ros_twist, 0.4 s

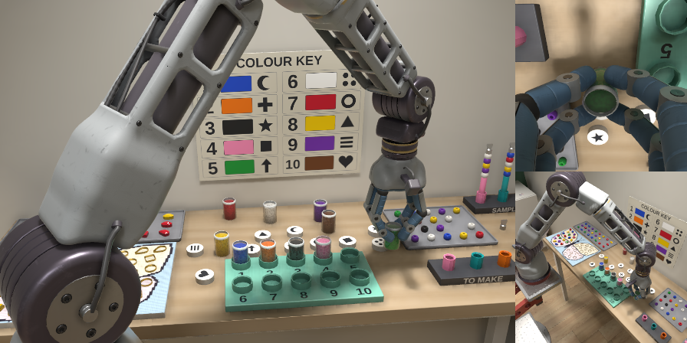R 603 -487 79, 0 -1 -100, 3 100 -1, 6, tips 19 -11 146, 18 11 146, -18 11 146, -18 -11 146. Camera -156 -170 537, 92 -8 -39, -10 -99 -3

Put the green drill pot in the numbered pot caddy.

twist: {linear: {x: 0.020, y: 0.145, z: 0.014}, angular: {x: -0.03, y: 0.00, z: 0.00}}
gripper: {position: 0.000}
thumb: {thumb_x: 0.000, thumb_y: 0.000, thumb_z: 0.000}
index: {index_x: 0.000, index_y: 0.000, index_z: 0.000}
middle: {middle_x: 0.000, middle_y: 0.000, middle_z: 0.000}
ring: {ring_x: 0.000, ring_y: 0.000, ring_z: 0.000}
